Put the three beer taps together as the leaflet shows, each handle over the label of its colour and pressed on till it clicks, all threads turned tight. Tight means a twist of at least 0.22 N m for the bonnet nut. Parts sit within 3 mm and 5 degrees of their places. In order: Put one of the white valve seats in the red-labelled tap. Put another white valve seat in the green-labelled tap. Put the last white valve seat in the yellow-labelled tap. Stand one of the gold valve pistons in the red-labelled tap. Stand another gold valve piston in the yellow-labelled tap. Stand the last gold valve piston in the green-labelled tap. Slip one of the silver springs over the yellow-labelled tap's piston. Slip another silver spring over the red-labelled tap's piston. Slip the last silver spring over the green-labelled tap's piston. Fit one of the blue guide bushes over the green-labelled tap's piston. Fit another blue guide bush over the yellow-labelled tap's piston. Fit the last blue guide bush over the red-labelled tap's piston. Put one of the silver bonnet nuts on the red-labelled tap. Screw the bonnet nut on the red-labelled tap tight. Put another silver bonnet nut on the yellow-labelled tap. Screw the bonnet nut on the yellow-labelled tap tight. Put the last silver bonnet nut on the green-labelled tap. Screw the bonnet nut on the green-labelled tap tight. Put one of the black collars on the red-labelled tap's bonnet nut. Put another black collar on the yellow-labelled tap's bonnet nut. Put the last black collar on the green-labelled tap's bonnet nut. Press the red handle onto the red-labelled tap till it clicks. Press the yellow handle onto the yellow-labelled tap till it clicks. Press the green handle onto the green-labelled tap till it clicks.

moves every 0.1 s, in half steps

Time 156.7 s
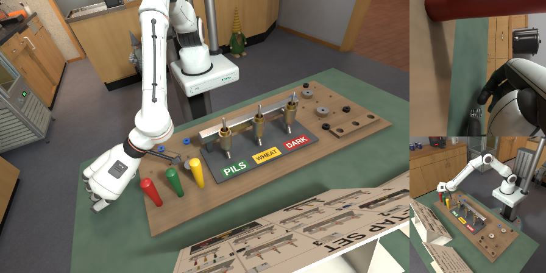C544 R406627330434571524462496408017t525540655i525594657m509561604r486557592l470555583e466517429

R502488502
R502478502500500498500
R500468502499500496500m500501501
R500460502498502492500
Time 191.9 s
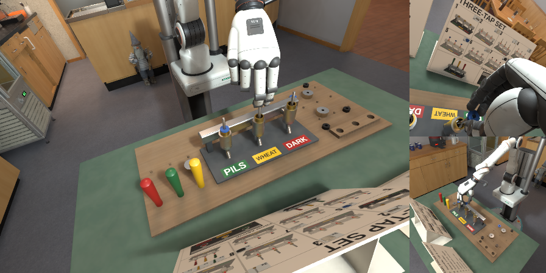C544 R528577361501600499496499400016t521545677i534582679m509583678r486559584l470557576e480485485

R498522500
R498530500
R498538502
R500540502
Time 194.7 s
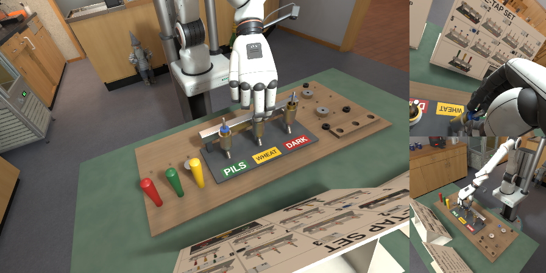C544 R528589361501600499496499400017t521545677i533582678m509583678r486559585l470557577e482486481

hold
Rt500504499i500498499m500499499
Rt500499500i500499500m500499500l499500500
Ri500501500m500501500l499500500
Rt500498500i500502500m500502500l501500500
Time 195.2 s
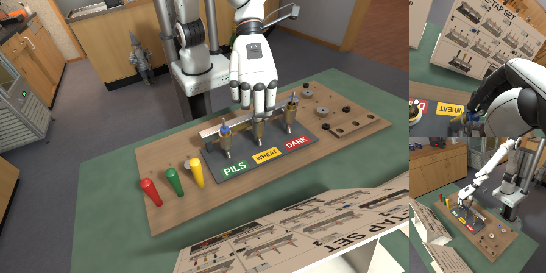C544 R528589361501600499496499400019t521543678i534583678m509584678r486559585l469557577e482486481

Rt500498500i500503500m500503500l501500500
Rt500497500i500503500m500503500
Ri500505500m500503500r500500501l500500501
Rt500501499m500503500r500500503l500500502
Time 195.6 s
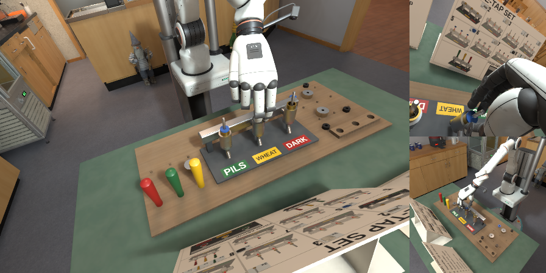C544 R528589361501600499496499400026t521540678i534587678m509588678r486559586l469557578e482486481

Rr500500504l500500504
Rt500503499l500500502
Rr500500503l500500502
Rr500500503l501500502
hold
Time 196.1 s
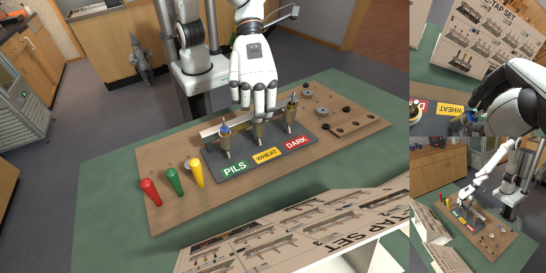C544 R528589361501600499496499400025t521543676i534589678m509589678r486559591l469557582e482486481

Rr500499502l501500502
Rl500499501
R498492502t500497500i500504500m500503500r500499501l500499501
R498482502r500499501
R498464502m500503500r500499501l501499501
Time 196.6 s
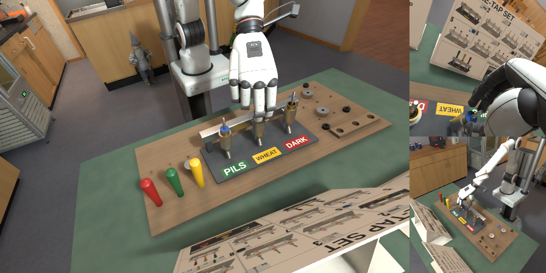C544 R528588361501600499496499400028t521542676i534591678m509591678r486558593l469556584e481486481

R498446500
R506436511
R521438532502502500500
R540458553502504500500
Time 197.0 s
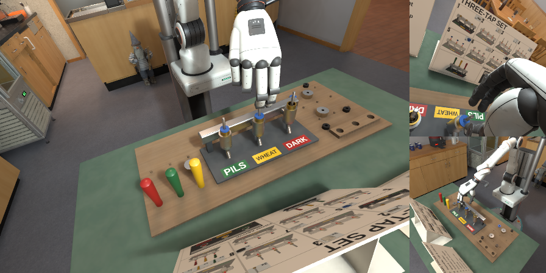C544 R530576364501600499495499400031t521540676i534593678m509593678r486557594l470555585e479485486

R551492567500504500500
R555524574500504500500
R555538576502504502500
R555540574502504502500
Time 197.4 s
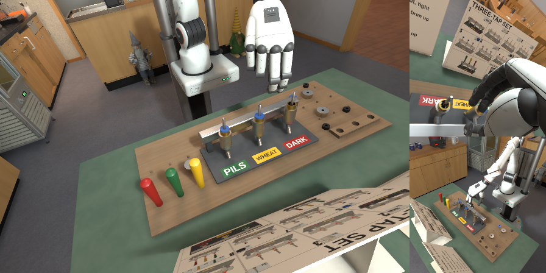C544 R542578379501600499491499400031t521540676i534593678m509593678r486557594l470555585e478484492

R555542572502504500500
R553542574502504498500
R553542574502504500500
R553542573502504500500
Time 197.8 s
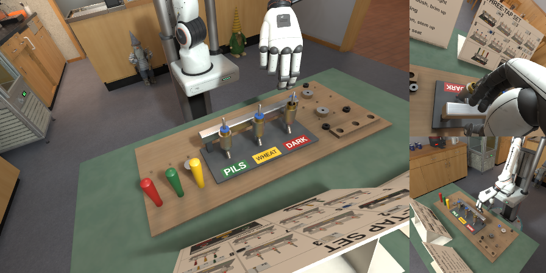C544 R554587395501600498488498401031t521540676i534593678m509593678r486557594l470555585e480484492

R552542571
R552544571504502499500
R552544569504504499500
R549550565504504499500
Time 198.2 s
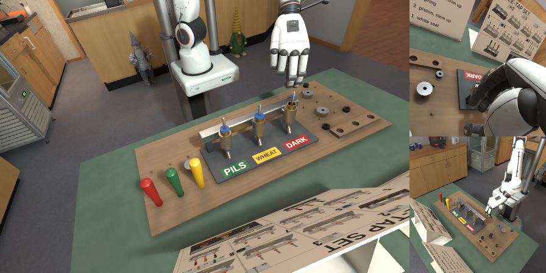C544 R565597411501600499485499401031t521540676i534593678m509593678r486557594l470555585e486485491

R544556560502504500500
R533556548
R521552532
R510542516503500497500
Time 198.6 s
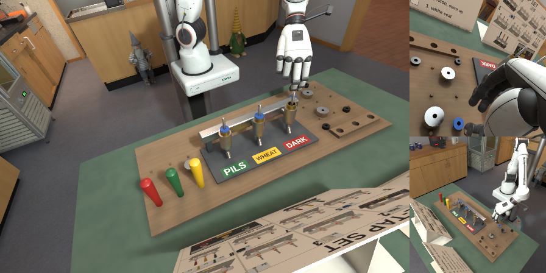C544 R573607421500600499483499402031t521540676i534593678m509593678r486557594l470555585e495487489

R501528506
R498514500
R498504500
hold
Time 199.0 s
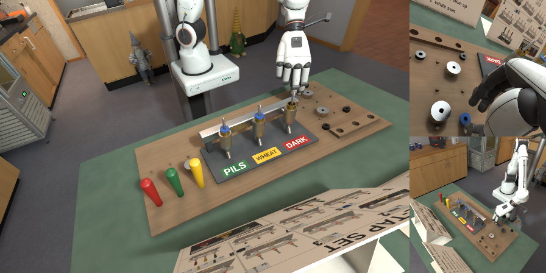C544 R574613422501600500483500402031t521540676i534593678m509593678r486557594l470555585e497488488

hold
R498506500
R498518500
R498530500
R500536500
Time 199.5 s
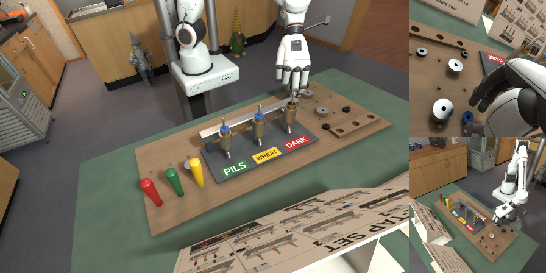C544 R574617422501600500483501401031t521540676i534593678m509593678r486557594l470555585e499489487

R498530498
R498516500
R496506501
R498500500
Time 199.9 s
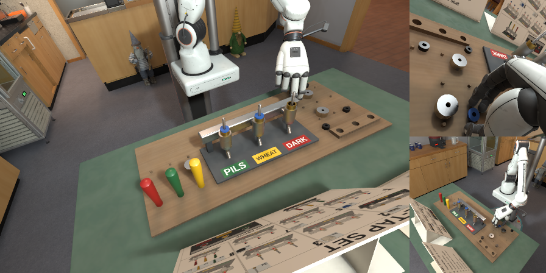C544 R574622422501600500483500402031t521540676i534593678m509593678r486557594l470555585e502490486

hold
Rt500503500i500497500m500497500
Rt500505500i500495500m500495500
Ri500495500
Rt500505500i500495500m500495500
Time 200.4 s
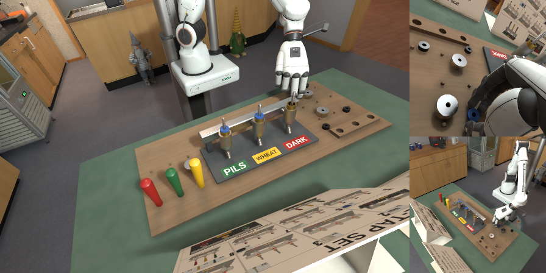C544 R574622422501600500483501401022t521544677i534588678m509588678r486557594l470555585e502490486

Rt500504500i500495500m500495500
Rt500504500i500498500m500495500
Rt500499500i499500500m500495500
Rt501504499i499497499m500499499
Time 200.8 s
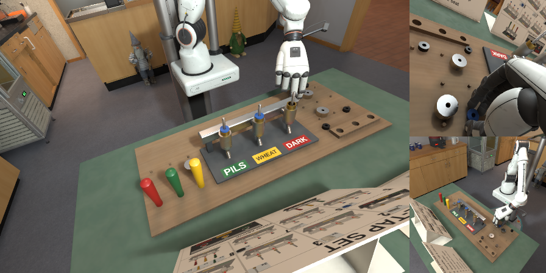C544 R574622422501600500483500401019t521545677i534587679m509584679r486557594l470555585e502490486

Rt501505499i499496499r500500496l500501497
Rl501500496
Ri500497499r500500496l501501496
Rr500501496l500501497
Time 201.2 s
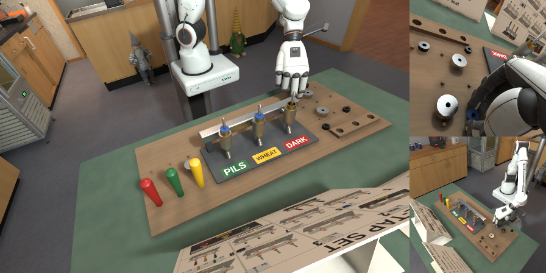C544 R574622422501600500483501401018t521546677i534586678m509585678r486557589l470556580e502490486

hold
R498498500r500501497l500501498
R498490500
R498476498t500505498r500501498l501500498
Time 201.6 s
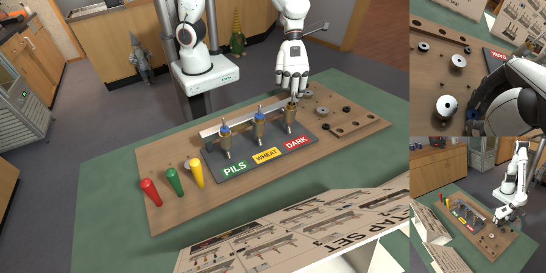C544 R574621422501600500483501401018t521546677i534586678m509585678r486558586l469557578e502490486

R494458491
R490444482
R484434463i499496499m500498499
R476430448r499501499
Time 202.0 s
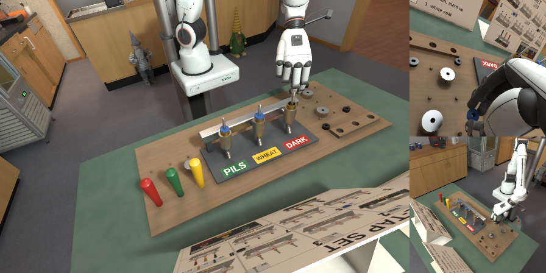C544 R572608416501600500483500401018t521546676i534586678m509585677r486559585l470557577e495487488

R472432438l500501499
R471434435
R470436435498502500500
R470436435
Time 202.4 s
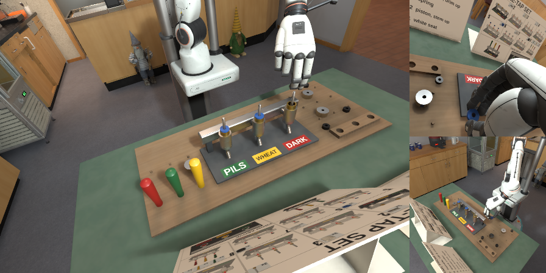C544 R566594402501600500482501402018t521546676i534586678m509584677r486559584l469558576e489486488

R469436433
R469436433
R469436433
R469436433
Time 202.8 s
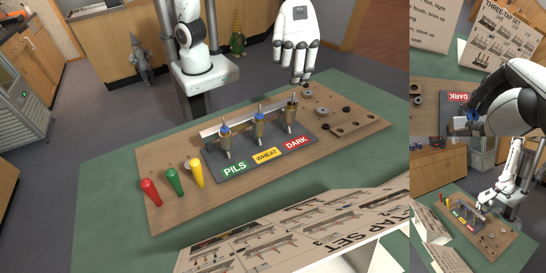C544 R559580387501600500482501402018t521546676i534586678m509584677r486559584l469558576e486486487

R469442433
R471454435
R476480446
R481506459
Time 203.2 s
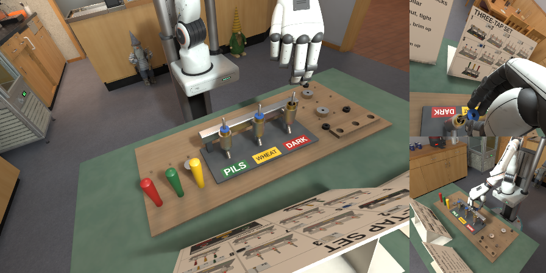C544 R554573374501600500482501402018t521546676i534586678m509584677r486559584l469558576e487486483

R488518480
R495514495
R498508502
R498502502
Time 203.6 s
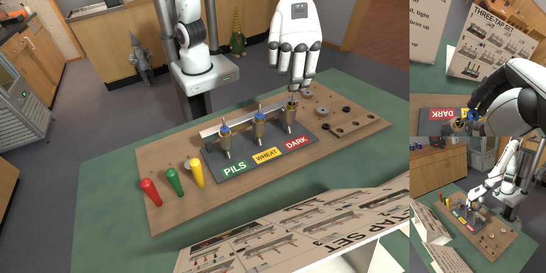C544 R553576372501600500482500402018t521546676i534586678m509584677r486559584l469558576e488487481

hold
hold
R498502500
R498508500
